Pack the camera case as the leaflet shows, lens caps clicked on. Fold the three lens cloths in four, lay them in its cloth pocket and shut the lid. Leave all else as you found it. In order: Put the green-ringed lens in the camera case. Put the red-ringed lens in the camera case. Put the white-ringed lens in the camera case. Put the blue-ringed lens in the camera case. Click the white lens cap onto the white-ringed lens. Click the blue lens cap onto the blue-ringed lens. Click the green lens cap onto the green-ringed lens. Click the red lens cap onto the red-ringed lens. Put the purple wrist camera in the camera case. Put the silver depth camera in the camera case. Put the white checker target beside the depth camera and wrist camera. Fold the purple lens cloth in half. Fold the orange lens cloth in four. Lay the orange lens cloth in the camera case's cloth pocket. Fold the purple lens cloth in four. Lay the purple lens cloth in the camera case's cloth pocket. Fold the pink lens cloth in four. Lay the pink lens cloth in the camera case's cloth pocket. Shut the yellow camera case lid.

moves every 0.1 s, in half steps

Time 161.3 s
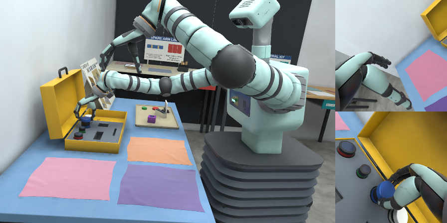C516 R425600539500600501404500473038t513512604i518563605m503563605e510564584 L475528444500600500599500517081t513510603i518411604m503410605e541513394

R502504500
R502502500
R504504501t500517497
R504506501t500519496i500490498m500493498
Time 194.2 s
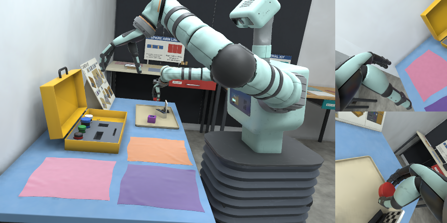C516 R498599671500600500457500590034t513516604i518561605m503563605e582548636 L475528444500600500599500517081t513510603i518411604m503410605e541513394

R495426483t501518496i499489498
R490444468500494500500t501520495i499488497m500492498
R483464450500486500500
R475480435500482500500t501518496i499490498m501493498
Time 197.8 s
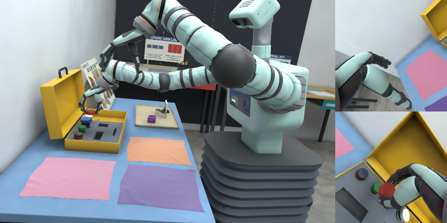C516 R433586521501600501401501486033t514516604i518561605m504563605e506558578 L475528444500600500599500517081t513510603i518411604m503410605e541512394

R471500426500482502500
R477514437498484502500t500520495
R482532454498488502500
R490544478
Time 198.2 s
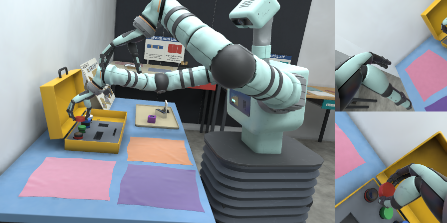C516 R428589508501600501403501475033t513516604i518560605m504563605e503557564 L475528444500600500599500517081t513510603i518411604m503410605e541512394

R497548495
R502544502t501518496i499490498
R504532503t501514498i499493499m500494499
R503514505500500500500
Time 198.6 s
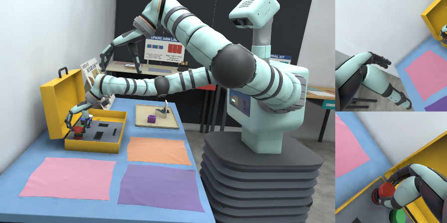C516 R427600506500600501404500473034t513516604i518561605m504563605e504561562 L475528444500600500599500517081t513510603i518411604m503410605e541512394

R502502502
R502498502i499492498
hold
hold
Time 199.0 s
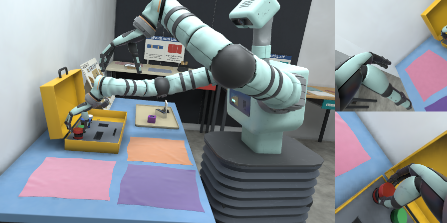C516 R426601506500600501404500473034t513515605i517561605m503563605e504561562 L475528444500600500599500517081t513510603i518411604m503410605e541512394

hold
hold
R504498503
hold
R504496503
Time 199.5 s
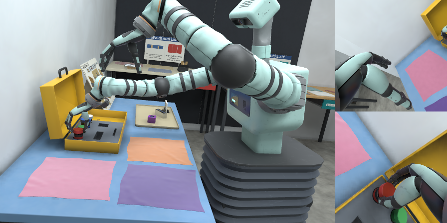C516 R427601506500600501404500473034t513515605i517561605m503563605e504561562 L475528444500600500599500517081t513510603i518411604m503410605e541512394

hold
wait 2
R504498501
R504500501504500501500
R504502499506500501500
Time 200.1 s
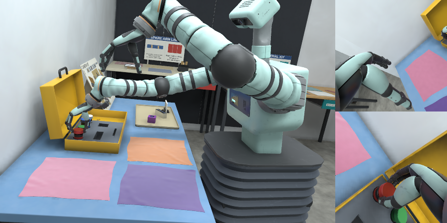C516 R427601506500600503404501473034t513515605i517561605m503563605e504561562 L475528444500600500599500517081t513510603i518411604m503410605e541512394

R504502499
R506502499502498500500
R504502499
R504502501
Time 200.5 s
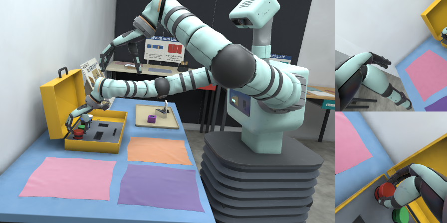C516 R427603506500600504404501473034t513515605i517561605m503563605e504561562 L475528444500600500599500517081t513510603i518411604m503410605e541512394

R504504501
R502504500
R502502502
R504502503
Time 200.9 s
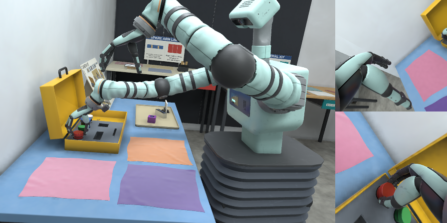C516 R427604506500600504404501473034t513515605i517561605m503563605e505562561 L475528444500600500599500517081t513510603i518411604m503410605e541512394

R504504503
R504504501
R504504501t501517496i500491498m501493497
R502506500t502519495i500490498m501492497
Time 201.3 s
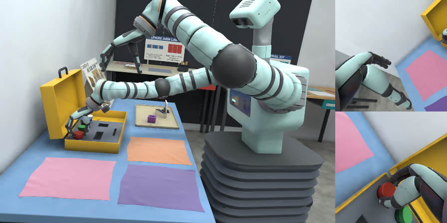C516 R427605506500600504404501473033t513516604i517561605m504563605e505562561 L475528444500600500599500517081t513510603i518411604m503410605e541512394

Rt502521495i500489498m501491498
R502496502
Rt502520495i499489498
hold
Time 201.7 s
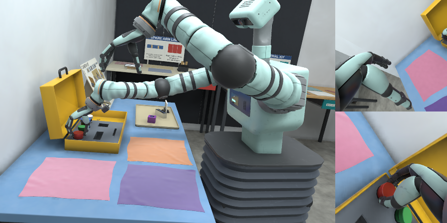C516 R427605506500600504404501473033t513516604i518561605m504563605e505562561 L475528444500600500599500517081t513510603i518411604m503410605e541513394

hold
hold
hold
R504500503t502527492i500484496m500489496
R504506503t503531490i500481495m500487496
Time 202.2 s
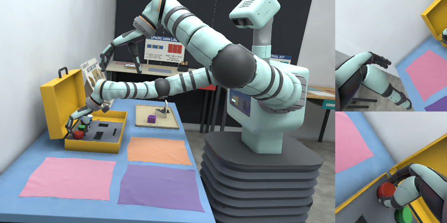C516 R427605506500600504404501473032t513516604i518560605m504563605e505562561 L475528444500600500599500517081t513510603i518411604m503410605e541512394

R502508502t503531489i499481494
R502508502
R502510502
hold
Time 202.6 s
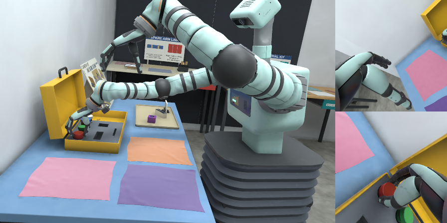C516 R427605506499600504404500473032t514517604i517560605m503562605e505562561 L475528444500600500599500517081t513510603i518411604m503410605e541513394

R503510505t502531489
R503510505
R501510504
R501512504
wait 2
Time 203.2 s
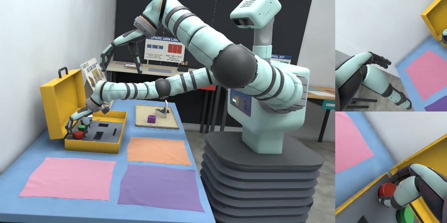C516 R427606506499600504404500473031t514517604i517559605m503562605e505563561 L475528444500600500599500517081t513510603i518411604m503410605e541513394

hold
hold
R503512505
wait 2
R501502504t500519495i500490498m501492498
Rt500503500i500498500m500498500
Rt500499500i500501500m500501500
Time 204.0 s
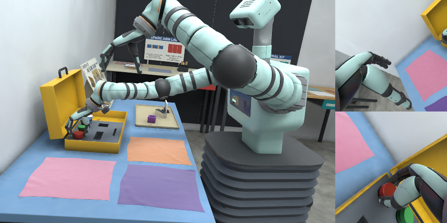C516 R427606506499600504404500473033t514516604i517560605m503563605e505563561 L475528444500600500599500517081t513510603i518411604m503410605e541513394

R503500505t500499500i500502500m500502500
Rt500499500i500502500m500502500
R504496503t500499500i500502500m500502500
Rt499493500i500507500m500507500
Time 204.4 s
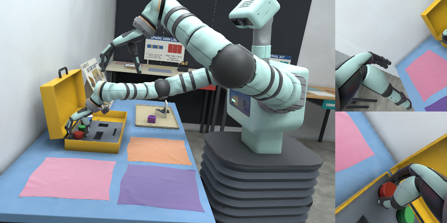C516 R427606506500600504404501473038t514514605i517563605m503565605e505563561 L475528444500600500599500517081t513510603i518411604m503410605e541512394

Rt499492500i500510500m500508500
Rt499494500i500507500m500505500
Rt500498500m500501500
hold
Rt500501500i501500500
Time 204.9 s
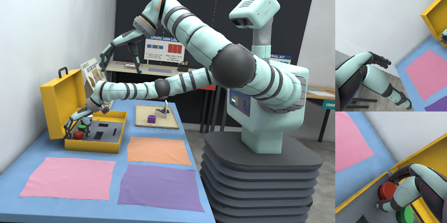C516 R427606506500600504404501473052t513507605i517571605m503572605e505563561 L475528444500600500599500517081t513510603i518411604m503410605e541512394

R502494500t500498500i501503500m500502500
R502484500
R504470503
R504456503498500500500
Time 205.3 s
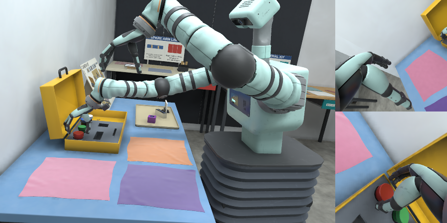C516 R427602506500600504404501473056t513505605i518574605m503573605e504562562 L475528444500600500599500517081t513510603i518411604m503410605e541512394

R504444503496500501500
R508436510496502501500
R516436521496502499500
R526450537496504499500
